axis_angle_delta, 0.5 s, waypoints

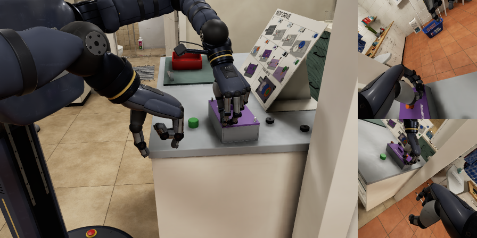R 452 -107 1006, 0 0 -100, 69 72 0, 27, tips 15 17 124, 15 75 125, 6 43 74, -10 41 66, -21 39 59. L 519 144 950, 0 0 -100, -64 77 0, 14, tips 13 -32 124, 25 -61 126, 6 -61 125, -10 -40 61, -21 -40 55. Base. Camera 655 -511 1286, -33 83 -45, 93 35 -4

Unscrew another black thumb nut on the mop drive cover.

right position: 0.1 0.1 -0.1; gripper: 2.7; thumb: 0.0 0.0 0.0; index: 0.0 0.0 0.0; middle: 0.0 0.0 0.0; little: 0.1 -0.1 -0.1
left position: 0.0 -0.2 0.0; rotation: 0.00 0.00 1.00 47.1; gripper: 0.1; thumb: 0.5 -1.9 -0.6; index: -0.2 1.2 -0.4; middle: 0.0 0.8 -0.3; ring: 0.0 -0.1 -0.4; little: 0.0 -0.1 -0.2
base: 0.0 0.0 0.0
